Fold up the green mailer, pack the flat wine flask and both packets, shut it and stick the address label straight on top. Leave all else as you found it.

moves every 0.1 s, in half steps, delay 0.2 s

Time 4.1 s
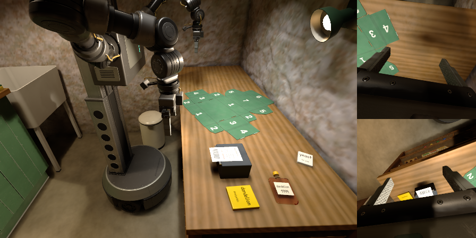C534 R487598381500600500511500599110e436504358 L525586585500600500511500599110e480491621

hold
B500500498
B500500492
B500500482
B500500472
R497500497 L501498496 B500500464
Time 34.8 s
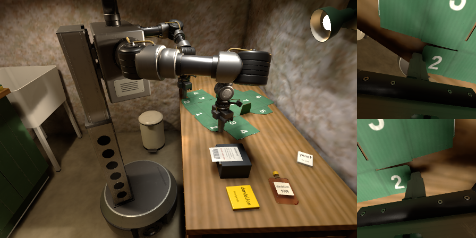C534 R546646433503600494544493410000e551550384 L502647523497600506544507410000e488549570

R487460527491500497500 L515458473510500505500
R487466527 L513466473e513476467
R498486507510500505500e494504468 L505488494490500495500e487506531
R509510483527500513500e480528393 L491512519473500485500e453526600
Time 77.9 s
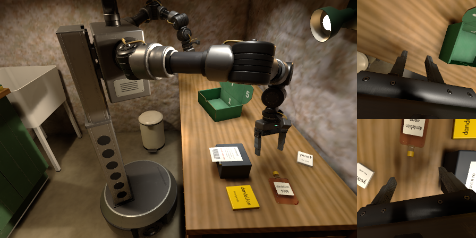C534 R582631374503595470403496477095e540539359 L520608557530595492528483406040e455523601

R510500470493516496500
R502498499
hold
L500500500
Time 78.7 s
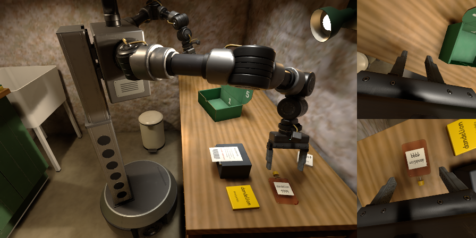C534 R587632357498593462400500507095e541541360 L520608557530595492528483406040e455523601

R499498498
R499500498
hold
hold
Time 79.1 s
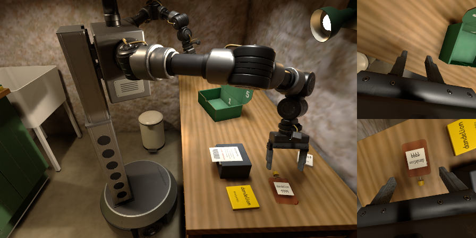C534 R587632357498593462400500507095e541541360 L520608557530595492528483406040e455523601

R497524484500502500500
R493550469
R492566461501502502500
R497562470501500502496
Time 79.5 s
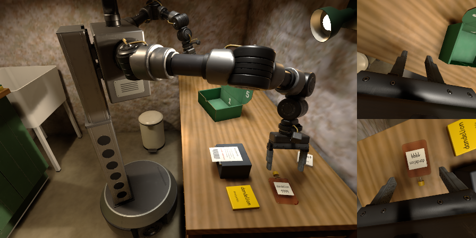C534 R587633357498593463400500507095e541542359 L520608557530595492528483406040e455523601

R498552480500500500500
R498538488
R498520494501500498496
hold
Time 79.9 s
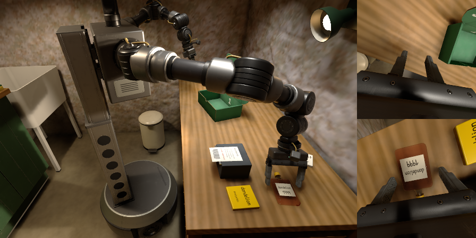C534 R586645350496593463400499508092e541549359 L520608557530595492528483406040e455523601

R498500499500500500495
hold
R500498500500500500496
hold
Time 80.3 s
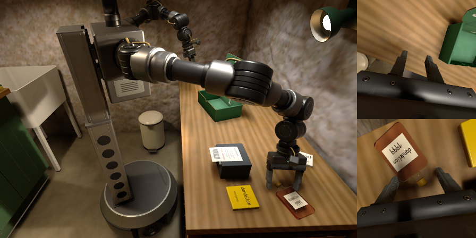C534 R586648349497593463400500508083e540550358 L520608557530595492528483406040e455523601

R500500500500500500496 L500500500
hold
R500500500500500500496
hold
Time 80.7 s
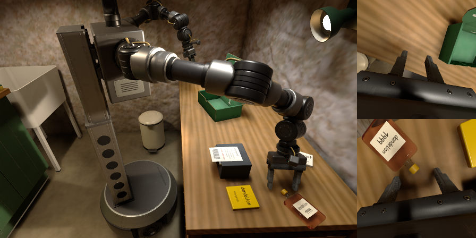C534 R586648349497593463400500508075e540550358 L520608557530595492528483406040e455523601

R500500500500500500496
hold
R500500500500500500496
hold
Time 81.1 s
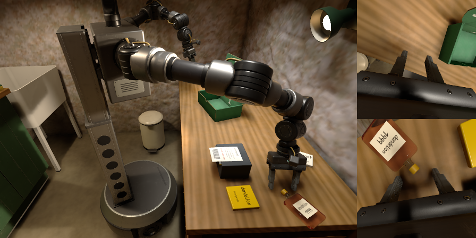C534 R586648349497593463400500508067e540550358 L520608557530595492528483406040e455523601

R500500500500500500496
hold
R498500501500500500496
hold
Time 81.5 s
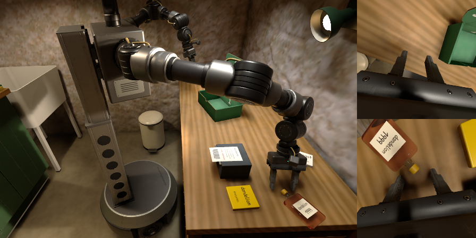C534 R586648349497593463400500508059e540550358 L520608557530595492528483406040e455523601

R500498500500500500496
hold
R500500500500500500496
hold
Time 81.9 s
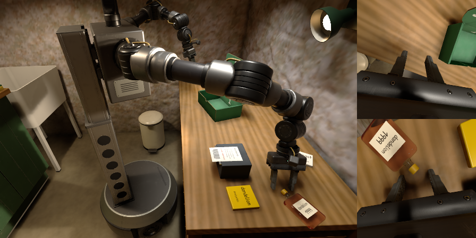C534 R586648349497593463400500508051e540550358 L520608557530595492528483406040e455523601

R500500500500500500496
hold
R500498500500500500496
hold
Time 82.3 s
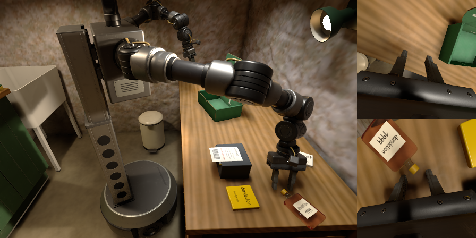C534 R586648349497593463400500508043e540551358 L520608557530595492528483406040e455523601

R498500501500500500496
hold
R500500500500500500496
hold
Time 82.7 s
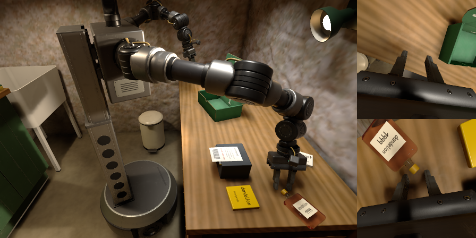C534 R586648349497593463400500508035e540550358 L520608557530595492528483406040e455523601

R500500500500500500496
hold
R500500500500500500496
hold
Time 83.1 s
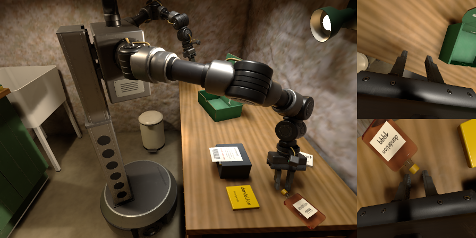C534 R586648349497593463400500508027e540550358 L520608557530595492528483406040e455523601

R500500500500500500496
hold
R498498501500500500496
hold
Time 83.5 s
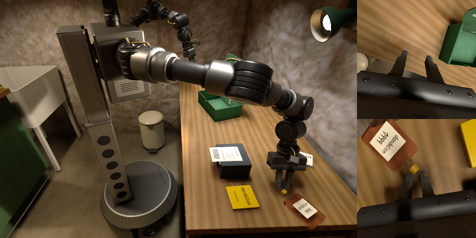C534 R586648349497593463400500508019e541551358 L520608557530595492528483406040e455523601

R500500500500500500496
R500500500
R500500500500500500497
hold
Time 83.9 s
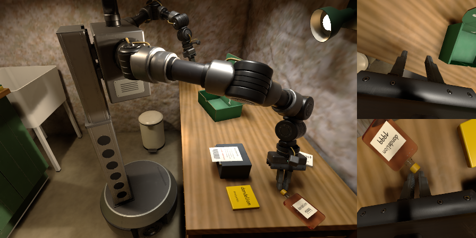C534 R586648349497593463400500508011e540550358 L520608557530595492528483406040e455523601

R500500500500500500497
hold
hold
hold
